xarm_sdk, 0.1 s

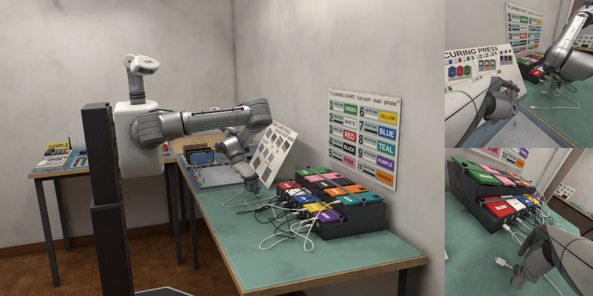R 512 -62 34, 13 6 -99, 30 -95 -2, 9, tips 17 33 122, 18 70 124, 7 47 80, -11 44 71. L 493 228 168, -29 -49 -83, -86 51 0, 0, tips 27 -86 102, 31 -119 131, 6 -43 70, -10 -41 63. Base. Camera 37 -1549 633, 22 95 -24, 97 -24 -5
right.set_servo_cartesian([512.2, -61.8, 33.6, -178.7, -8.0, 17.5])
right.set_gripper_position(76)
right.move_thumb(16.7, 32.8, 122.2)
right.move_index(18.0, 69.6, 123.6)
right.move_middle(6.9, 46.9, 80.1)
right.move_ring(-10.6, 43.6, 71.0)
left.set_servo_cartesian([493.4, 228.0, 168.0, -179.9, -34.4, -120.7])
left.set_gripper_position(0)
left.move_thumb(27.3, -85.7, 101.8)
left.move_index(31.4, -118.7, 130.8)
left.move_middle(5.5, -43.5, 70.4)
left.move_ring(-10.5, -40.9, 63.2)
base.move(0.0, 0.0, 0.0)

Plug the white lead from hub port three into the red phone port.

right.set_servo_cartesian([520.7, -53.3, 7.8, -178.4, -8.2, 14.4])
right.set_gripper_position(21)
right.move_thumb(16.8, 34.8, 122.2)
right.move_index(18.1, 66.6, 123.5)
right.move_middle(5.9, 46.9, 80.1)
right.move_ring(-10.6, 43.6, 72.0)
left.set_servo_cartesian([493.8, 228.3, 167.7, -179.9, -34.4, -120.7])
left.move_thumb(27.3, -85.2, 102.5)
left.move_index(31.4, -118.6, 130.8)
left.move_middle(6.3, -43.3, 69.0)
left.move_ring(-10.5, -40.9, 63.1)
